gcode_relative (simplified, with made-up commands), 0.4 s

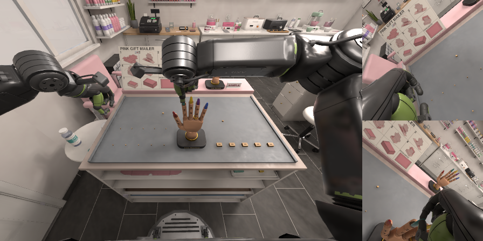R 477 -16 276, 12 -11 -99, 99 -10 13, 0, tips 18 38 106, 19 52 109, 7 46 63, -10 43 56, -22 42 51. L 464 270 235, 0 0 -100, -100 1 0, 7, tips 18 -31 106, 18 -63 108, 6 -43 74, -10 -40 66, -22 -39 60. Base. Head -1 46. Camera 103 1 543, 70 -1 -72, -2 -100 0

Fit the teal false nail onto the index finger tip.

T1 G91 G1 X2.9 Y-0.9 Z-1.0 A-0.3 B0.8 C1.0 S0.2
T2 G91 G1 X-0.3 Y-0.6 Z0.7
